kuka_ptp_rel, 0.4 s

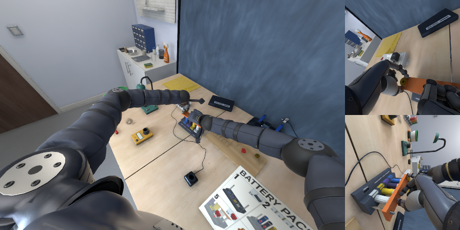R joints 79 -3 -115 63 30 -24 19, 647 146 114, 67 -8 -74, 12 99 1, 1, tips 15 35 125, 16 58 125, 6 44 74, -10 40 66, -21 39 59. L joints 74 35 -93 72 45 -58 71, 687 245 117, 0 0 -100, -96 -29 0, 4, tips -1 -33 124, 31 -60 125, 7 -45 70, -10 -42 62, -22 -40 56. Torso joints 714. Base. Head 29 46. Camera 119 38 687, 61 33 -71, 48 -88 0

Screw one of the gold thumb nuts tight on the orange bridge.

R: PTP_REL {A1 0.17, A2 0.24, A3 0.07, A4 0.44, A5 -0.04, A6 -0.18, A7 0.03}
R: GRIP(3.0)
R: SET_thumb({thumb_x 0.4, thumb_y -1.5, thumb_z 0.1})
L: PTP_REL {A1 -0.02, A2 -0.14, A3 0.04, A4 -0.15, A5 -0.01, A6 0.01, A7 -0.01}
L: GRIP(11.9)
L: SET_thumb({thumb_x 4.3, thumb_y 1.7, thumb_z 0.1})
L: SET_index({index_x -3.3, index_y -2.4, index_z 0.2})
